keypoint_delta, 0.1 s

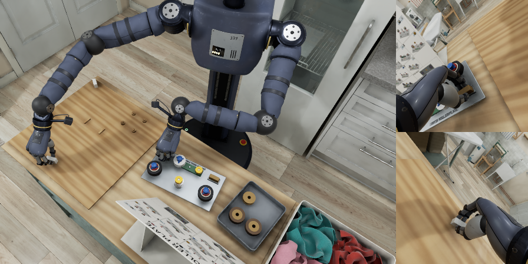R -526 1040 586, 0 100 0, -26 0 -97, 12, tips 15 32 125, 24 59 126, 6 59 125, -10 40 65, -21 39 59. L -83 1037 620, 0 100 0, 45 0 89, 11, tips 16 -33 124, 24 -59 125, 6 -59 125, -10 -40 63, -21 -39 57. Base. Camera 1075, 4 82 58, 100 -5 0

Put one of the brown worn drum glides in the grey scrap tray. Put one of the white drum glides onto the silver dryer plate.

R504482500497501488503501512t502518494i499492497m500492497r500500497l500500498 L500488500494500490504500510t501484495i499509497m500509497r500500498l501500497 B500500500
